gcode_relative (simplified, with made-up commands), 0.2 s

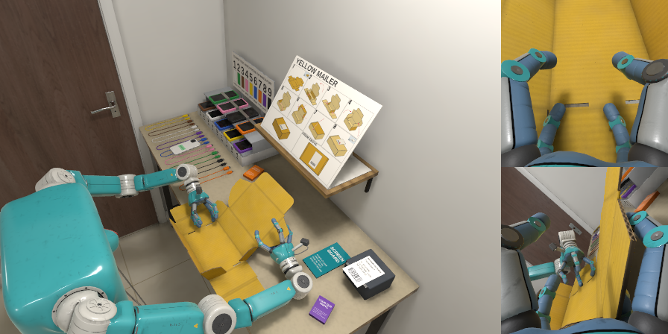R 630 -172 969, 13 97 22, -7 23 -97, 90, tips 0 -52 123, 52 0 123, 0 52 123, -52 0 123. L 481 48 888, -4 -85 -53, -73 -33 59, 73, tips 0 45 123, 45 0 123, 0 -42 124, -42 0 123. Base. Camera 177 -772 1900, 40 65 -65, 85 -53 0

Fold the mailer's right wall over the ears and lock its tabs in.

T1 G91 G1 X-15.3 Y0.4 Z10.7 A-2.0 B-7.2 C2.4 S90.7
T2 G91 G1 X0.0 Y0.0 Z0.0 A0.0 B0.0 C0.0 S91.1
T2 M100 (middle) 0.0 -1.0 -0.5
T2 M100 (ring) -2.1 0.0 0.0
